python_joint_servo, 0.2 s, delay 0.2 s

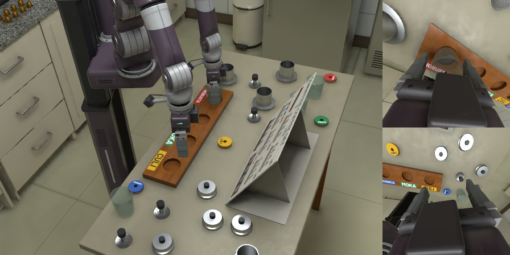R joints 60 19 14 110 0 37 -60, 239 -500 247, 0 0 -100, 0 -100 0, 94. L joints -43 36 35 99 -12 8 54, 315 -39 62, 4 0 -100, 0 -100 0, 88. Torso joints 828. Base. Camera 372 -1419 1137, -9 73 -67, 100 6 -7
right.servo_j([1.048, 0.326, 0.243, 1.923, -0.001, 0.651, -1.047])
right.gripper.move(0.094)
left.servo_j([-0.746, 0.629, 0.617, 1.733, -0.205, 0.136, 0.950])
left.gripper.move(0.088)
torso.move(0.828)
base.move(0.000, 0.000, 0.000)

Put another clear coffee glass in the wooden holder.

right.servo_j([1.046, 0.326, 0.243, 1.923, -0.002, 0.651, -1.044])
left.servo_j([-0.632, 0.470, 0.534, 1.866, -0.090, 0.244, 0.720])
left.gripper.move(0.094)
